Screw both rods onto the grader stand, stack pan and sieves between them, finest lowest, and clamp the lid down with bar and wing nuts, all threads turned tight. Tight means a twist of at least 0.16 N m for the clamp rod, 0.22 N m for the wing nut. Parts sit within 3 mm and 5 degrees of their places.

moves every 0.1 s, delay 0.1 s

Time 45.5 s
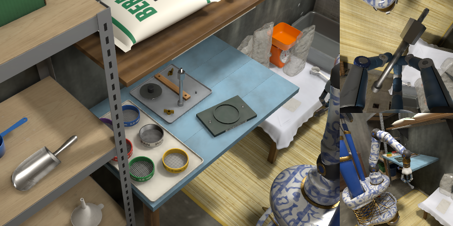C548 R662845569500600500447500585007t500483645i506506641m495506641e637744505

R501481500e500477492
R502480501e500476492
R502480501e500476492
R501482501e500476493
R501486500e499477495
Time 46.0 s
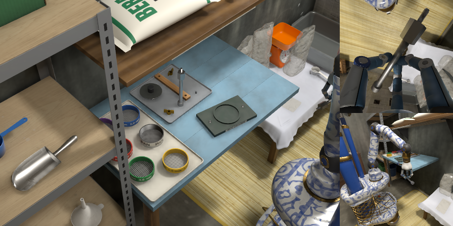C548 R662834569500600500447500585007t500483645i506506641m495506641e637733505

R502490501e499482494
R502494501e500489493
hold
hold
hold
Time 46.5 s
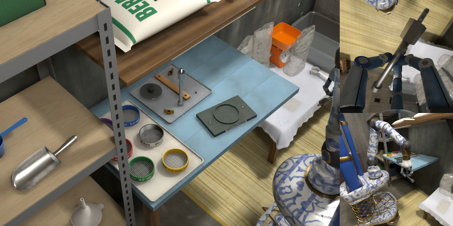C548 R662830569500600500447500585007t500483645i506506641m495506641e637727507

hold
R488494498497500506500
R473488496493501513500
R459482493490502519500
R449478491487503523500
R444475490485503525500
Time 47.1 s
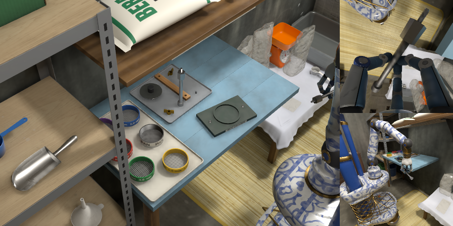C548 R648824567481598490449498586007t500483645i506506641m495506641e637727507

R443475490484503526500
R444474489484504526500
R444473487483504526500
R444473487482504527500
R444474486481504527500
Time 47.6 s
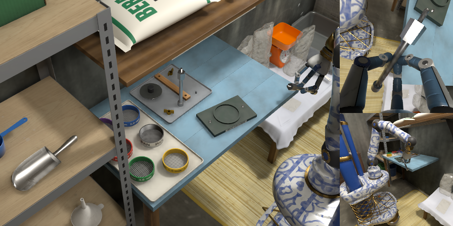C548 R617810560441575468455502589007t500483645i506506641m495506641e635729512

R443476485481503528500
R442479485482502529500t500521488i484488487m515488488
R441482488484500530500
R441485490487499530500
R445489493491500528500
